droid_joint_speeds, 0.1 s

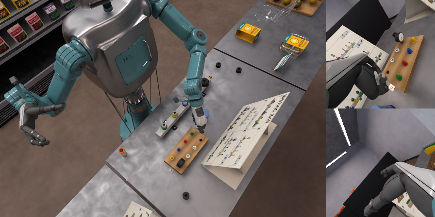R joints -20 30 88 143 86 -62 86, 278 -468 501, 85 52 6, 52 -86 2, 96, tips 15 -12 123, 21 106 124, 4 106 125. L joints 62 11 -75 77 35 -60 40, 539 -30 89, 0 0 -100, -88 48 0, 6, tips 18 -32 106, 18 -61 108, 7 -44 63. Torso joints 401. Base. Camera 775 -449 1049, -39 35 -85, 76 64 -9

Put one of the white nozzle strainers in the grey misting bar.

[0.00, 0.00, -0.01, 0.00, -0.01, 0.00, 0.00, 0.00, 0.000, 0.000, 0.000, 0.000, 0.000, 0.000, 0.000, 0.000, 0.000, -0.07, 0.57, -0.06, 1.16, -0.12, -0.49, 0.55, 1.00, 0.000, 0.000, 0.000, 0.000, 0.000, 0.000, 0.000, 0.000, 0.000, 0.001, 0.000, 0.000, 0.00]
